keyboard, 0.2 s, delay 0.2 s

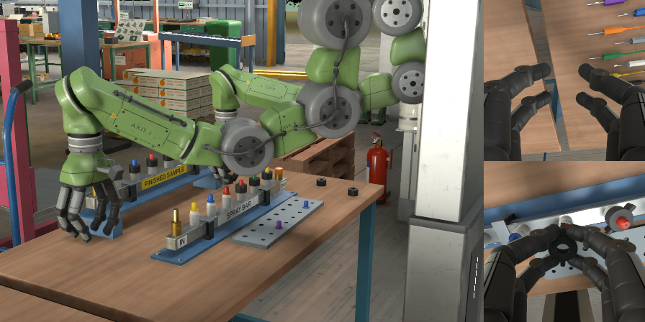R -42 487 1692, -1 100 1, 65 0 76, 4, tips 19 -11 146, 18 9 146, -18 10 146, -18 -13 146. L -277 430 1135, 0 100 0, -63 0 -77, 28, tips 18 22 147, 18 -22 146, -18 -22 147, -18 22 147. Base. Camera 633, 0 26 97, 100 0 0

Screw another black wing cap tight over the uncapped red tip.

R> d1 f9 w2 x4
